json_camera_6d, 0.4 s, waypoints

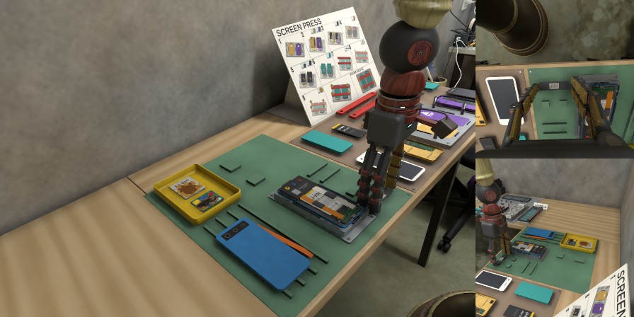R 285 63 640, 8 85 53, -74 40 -54, 75. Camera 437, -9 -85 -52
{"arm": {"position": [0.285, 0.063, 0.640], "rotation": [0.668, 0.345, -0.659, -0.739, 0.405, -0.538], "gripper": 0.075}}

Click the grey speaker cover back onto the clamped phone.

{"arm": {"position": [0.286, 0.064, 0.640], "rotation": [0.668, 0.344, -0.660, -0.739, 0.405, -0.537], "gripper": 0.060}}
